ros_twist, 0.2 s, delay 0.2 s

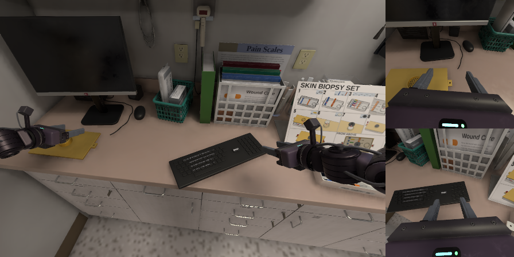R 463 -295 178, 74 22 -64, 28 -96 0, 50. L 614 456 150, 79 -24 -56, -29 -96 0, 81. Base. Head -3 46. Camera 135 -4 625, 69 -4 -72, -5 -100 0

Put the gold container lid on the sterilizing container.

right_twist: {linear: {x: 0.000, y: 0.000, z: 0.000}, angular: {x: 0.00, y: 0.00, z: 0.00}}
right_gripper: {position: 0.050}
left_twist: {linear: {x: 0.059, y: 0.176, z: -0.101}, angular: {x: -0.01, y: 0.08, z: 0.30}}
left_gripper: {position: 0.081}
cmd_vel: {linear: {x: 0.000, y: 0.000}, angular: {z: 0.00}}
head: {pan: 0.00, tilt: 0.00}
